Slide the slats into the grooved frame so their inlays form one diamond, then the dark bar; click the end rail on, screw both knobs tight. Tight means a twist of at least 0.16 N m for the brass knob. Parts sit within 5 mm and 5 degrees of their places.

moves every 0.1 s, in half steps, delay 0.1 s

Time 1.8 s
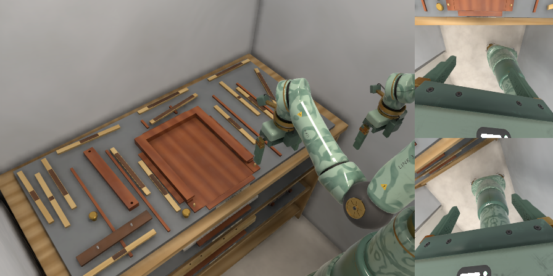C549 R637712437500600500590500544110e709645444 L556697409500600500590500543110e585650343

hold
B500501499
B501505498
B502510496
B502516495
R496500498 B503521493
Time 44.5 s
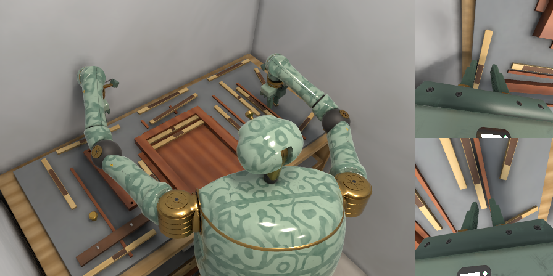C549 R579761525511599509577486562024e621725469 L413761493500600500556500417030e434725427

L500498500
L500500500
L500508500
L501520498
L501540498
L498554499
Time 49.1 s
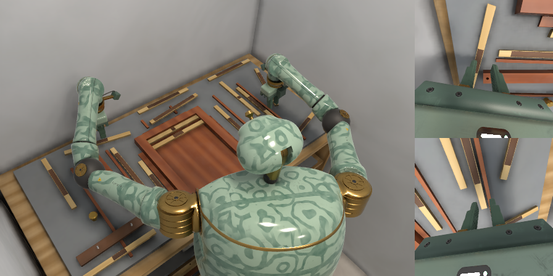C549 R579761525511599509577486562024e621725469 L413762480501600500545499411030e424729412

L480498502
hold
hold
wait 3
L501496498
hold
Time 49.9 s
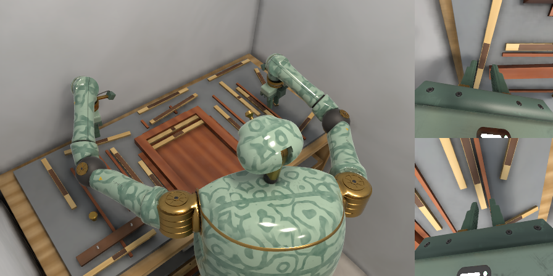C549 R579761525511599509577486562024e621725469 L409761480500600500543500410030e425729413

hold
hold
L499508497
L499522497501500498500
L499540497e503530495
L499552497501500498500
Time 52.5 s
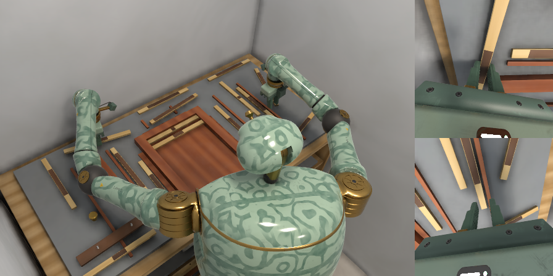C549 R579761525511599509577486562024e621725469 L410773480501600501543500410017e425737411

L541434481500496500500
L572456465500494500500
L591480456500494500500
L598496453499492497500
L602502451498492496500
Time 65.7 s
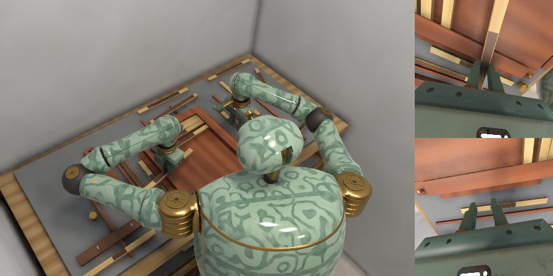C549 R540761493500600502432499573030e610724470 L479763439500600500577500437017e420724405

R617500483498492499500e609510481 L556500502498524499500
R617500483498492499500e607512473 L533500500499514497500
R617500483498494499500e605508464 L514500500501506498500
R617500483498494499500e600504457
R617500483498492499500e597504450 L501498498
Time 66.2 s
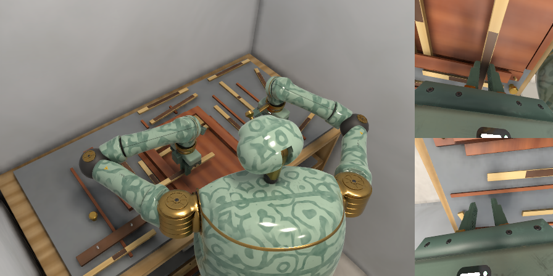C549 R574761489500600501427499568030e639726464 L494763440500600500562500422017e427725418

R617500483498492499500e592502444 L501498498
R618500485498494499500e590502436
R618498485498494499500e584500430
R618498482498492499500e573498428
R617498483499492497500
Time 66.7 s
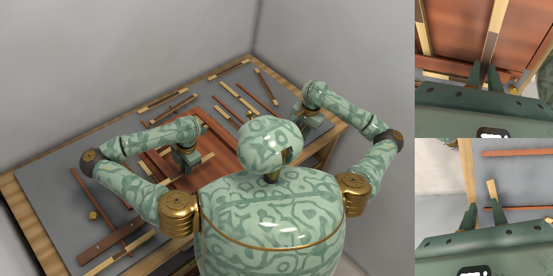C549 R601761486500600501423499564030e664727448 L494763440500600500562500422017e427725418

R617500483499494497500
R617500483498494499500
R617498483498494499500
R613498486500492500500
R606498486500494500500
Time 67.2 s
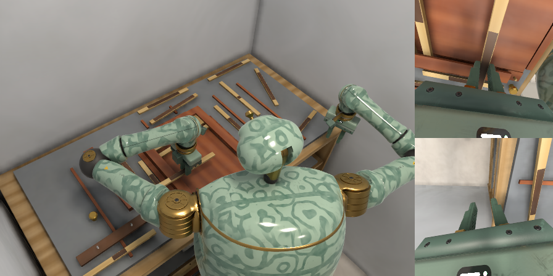C549 R635761481500600500419500559030e680724427 L494763440500600500562500422017e427725418

R591498486499494497500
R563498490
R536498495500498500500
R517498499
R506500499
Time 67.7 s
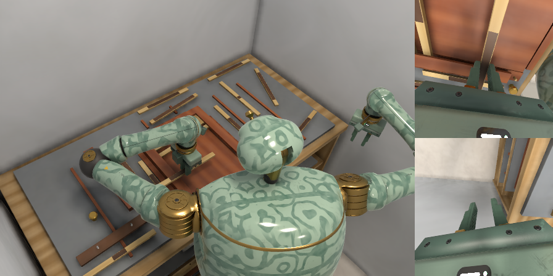C549 R655761478500600500416500555030e686718413 L494763440500600500562500422017e427725418

hold
hold
hold
L514500497
L529502495
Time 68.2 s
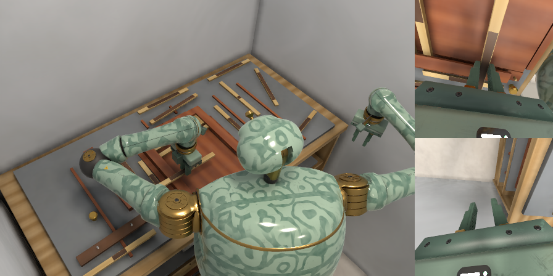C549 R656761478500600500417500555030e686718413 L494763440500600500562500422017e427725418

L556506490e540504549
L580508486e562506567
L599510484e582502580
L608512483499500497500e595500578
L604512480e597504568
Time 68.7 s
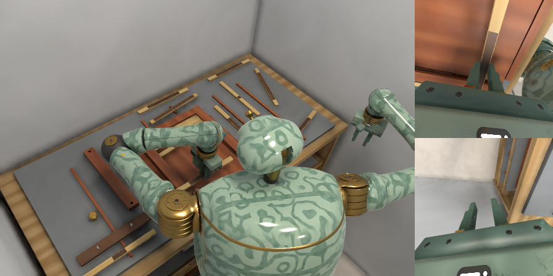C549 R656761478500600500416500555030e686718413 L513766437499600500562500422017e441725433

L592512482e589508551
L562522487
L532534494
L507540500
L497538505
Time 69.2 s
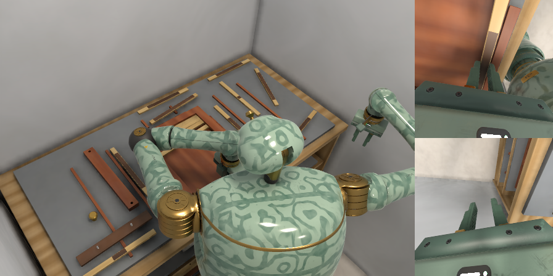C549 R656761478500600500416500555030e686717413 L530772434501600500562499422017e460728444

L489522514
L481508523
L473508532e475516484
L467506538e471518482
L456506551
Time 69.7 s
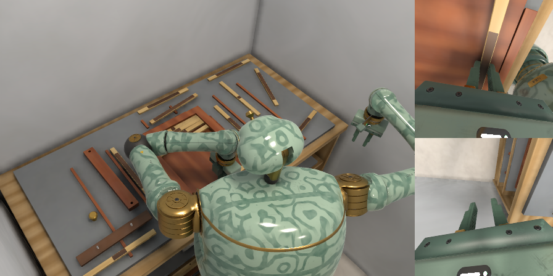C549 R656761478500600500417500555030e686718413 L526775440501600499562499421017e456733441

L449506562
L444504571
L439504575
L439504575e474514477
L439502575e481516481
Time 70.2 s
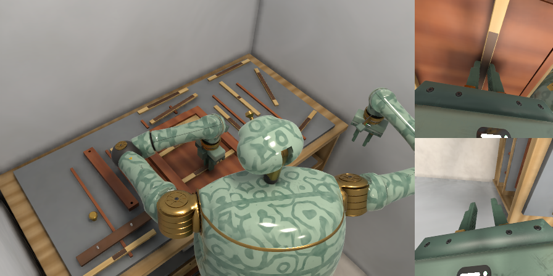C549 R656761478500600500417500555030e686718413 L513775457501600499562499422017e447735435

L439502575e486512484
L440502573e492508490
L441500572e497508493
L444500566e501506498
L459500550e503504502
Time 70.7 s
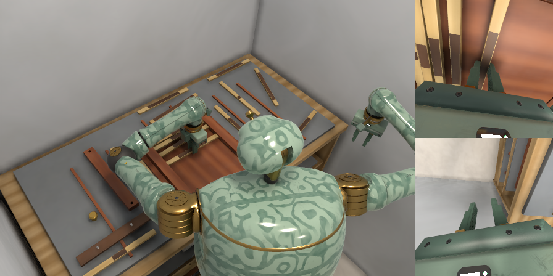C549 R656761478500600500417500555030e686718413 L499775474501600499562499422017e443738432

L473500532500500500510e503502502
L485500517500500500504e503502502
L494498506502500501500
hold
L500496500
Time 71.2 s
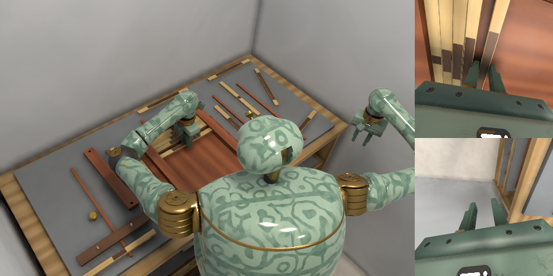C549 R656761478500600500416500555030e686718413 L493775482501600499562499422021e444739432

L500486500
L500470500500500500509
L495446504
L487430513503500499500
L464442539506500499500
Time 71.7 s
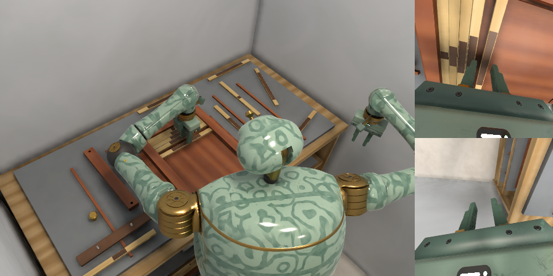C549 R656761478500600500417500555030e686718413 L492767483501600500562499422030e443734433

L441468567510500499500e506498506
L429488583512500500500e516518508
L425496585513500499500e521522511
L426496584513500499500e528518515
L426498584514500500500
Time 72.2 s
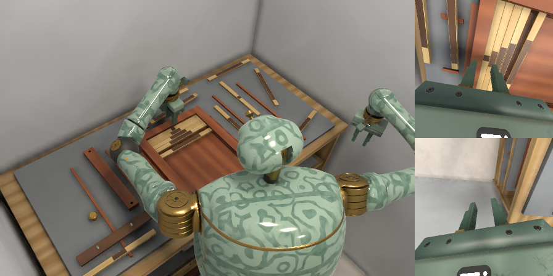C549 R656761478500600500417500555030e686717413 L476760501503600509562505422030e446731435

L425498585514500500500
L426500584513500501500
L432500578513500501500
L440498569512500500500
L455496550509500501500
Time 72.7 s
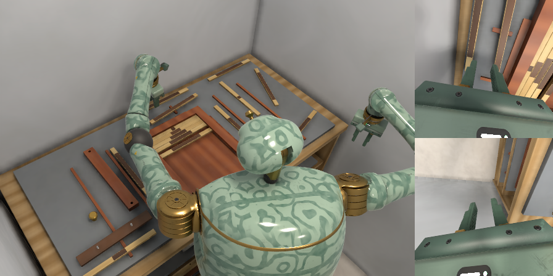C549 R656761479500600500416500555030e686718413 L457760523504598519562512423030e456728443

L471496531508500503500
L485498517
hold
hold
L500500500
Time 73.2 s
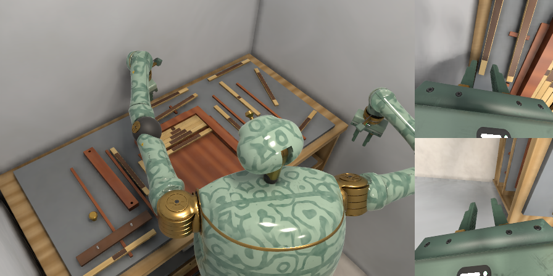C549 R656761478500600500416500555030e686718413 L452760529504597523562515423030e463718446

hold
hold
L498510499
L498522499
L497540501501502498500
L496552502
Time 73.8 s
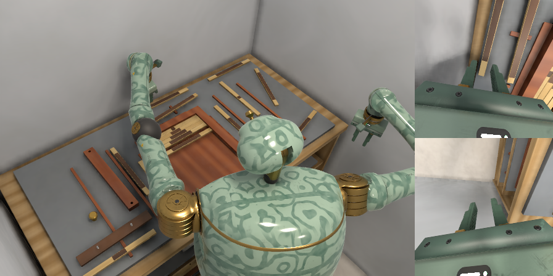C549 R656761478500600500417500555030e686718413 L452761529504597523562516423030e463720446

L497554501
L500544500
L498532499
L500524500
L501514498
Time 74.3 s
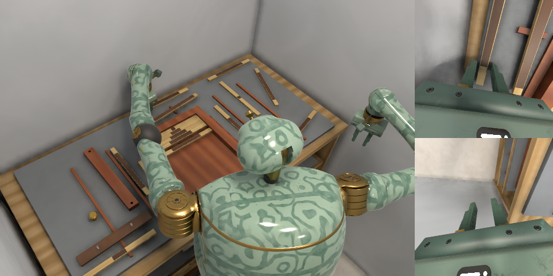C549 R656761479500600500416500555030e686718413 L451774529504597523562516423030e463726446

hold
hold
L498500499500500500483
hold
hold
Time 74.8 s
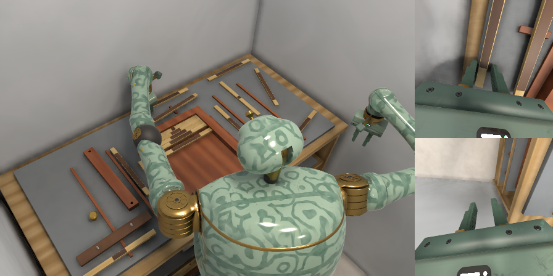C549 R656761478500600500417500555030e686718413 L451776529505597523562516423028e463727446

hold
hold
L501500498500500500495
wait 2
L500498500
L500486500
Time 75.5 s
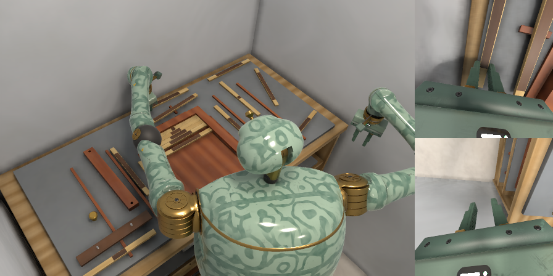C549 R656761478500600500416500555030e686718413 L451776529504597523562516423017e463727446

L501470498
L504442493
L511424486500504500500
L529438469498510499500
L545466450498514499500e453546470
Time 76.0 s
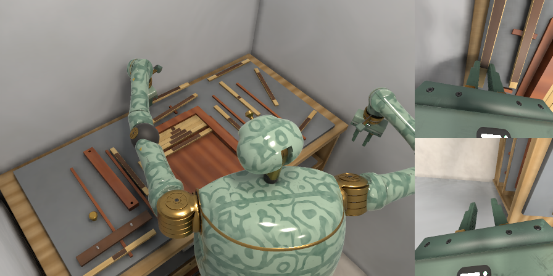C549 R656761478500600500416500555030e686718413 L452766528504597523561516422017e461725445

L558486437498518499500e450554464
L569494423497524498500
L578498414497526498500
L580502413497526498500
L581504412495526497500
